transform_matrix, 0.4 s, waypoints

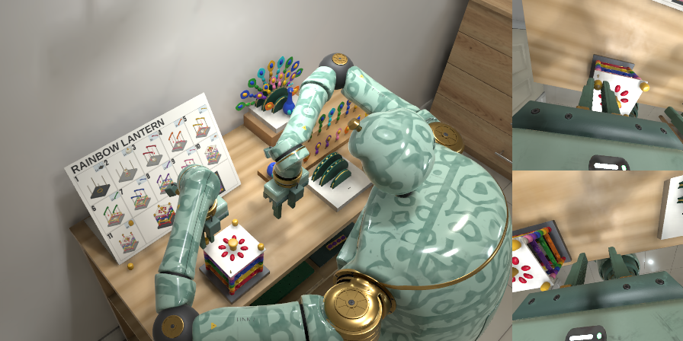R 383 -35 131, 0 0 -100, -30 -96 0, 40. L 490 160 157, 0 0 -100, -30 -95 0, 15. Base. Camera 55 659 1166, 33 -56 -76, -86 -51 0
right matrix: 0.955 -0.296 0.002 0.383 -0.296 -0.955 0.003 -0.035 0.001 -0.003 -1.000 0.131; gripper: 0.040
left matrix: 0.954 -0.299 -0.001 0.490 -0.299 -0.954 0.002 0.160 -0.001 -0.002 -1.000 0.157; gripper: 0.015
base: 0.000 0.000 0.000

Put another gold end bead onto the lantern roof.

right matrix: 0.955 -0.295 0.003 0.383 -0.295 -0.955 0.004 -0.036 0.002 -0.005 -1.000 0.131
left matrix: 0.954 -0.299 -0.001 0.493 -0.299 -0.954 0.003 0.159 -0.001 -0.002 -1.000 0.143; gripper: 0.000
